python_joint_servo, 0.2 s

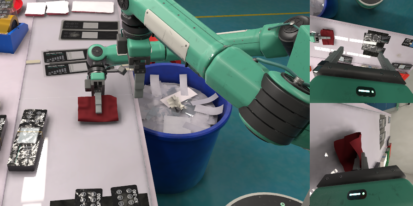R joints 52 41 -43 57 115 -85 2, 700 -312 777, 2 85 -52, 0 52 85, 2. L joints 119 8 -98 70 -62 97 -119, 616 -28 1121, 0 0 -100, 0 100 0, 110. Torso joints 526. Camera 725 739 1679, -16 -76 -63, -99 15 7
right.servo_j([0.900, 0.716, -0.758, 1.000, 2.010, -1.477, 0.033])
right.gripper.move(0.002)
left.servo_j([2.081, 0.141, -1.710, 1.217, -1.078, 1.688, -2.073])
left.gripper.move(0.110)
torso.move(0.526)

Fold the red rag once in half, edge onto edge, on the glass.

right.servo_j([0.898, 0.713, -0.758, 0.994, 2.008, -1.477, 0.027])
right.gripper.move(0.000)
